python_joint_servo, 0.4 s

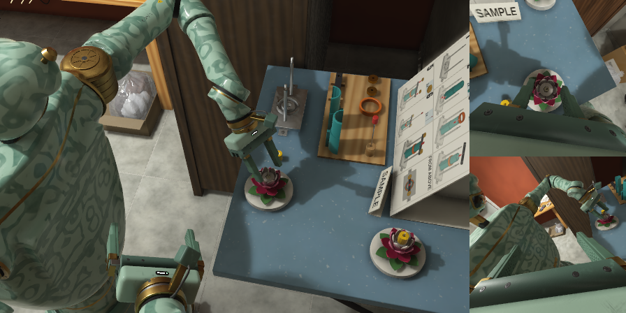R joints 62 25 -20 112 -90 115 -45, 344 -78 1223, -48 82 -31, 85 35 -40, 110. L joints 93 81 -104 133 -135 55 17, 433 282 943, 48 -28 -84, -50 -86 0, 52. Torso joints 322. Camera 629 -407 1946, -22 56 -80, 96 29 -7
right.servo_j([1.080, 0.444, -0.343, 1.946, -1.579, 2.006, -0.789])
right.gripper.move(0.110)
left.servo_j([1.619, 1.414, -1.809, 2.315, -2.358, 0.961, 0.291])
left.gripper.move(0.052)
torso.move(0.322)

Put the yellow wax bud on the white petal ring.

right.servo_j([1.081, 0.444, -0.344, 1.945, -1.580, 2.006, -0.790])
left.servo_j([1.639, 1.577, -1.756, 2.292, -2.246, 0.962, 0.188])
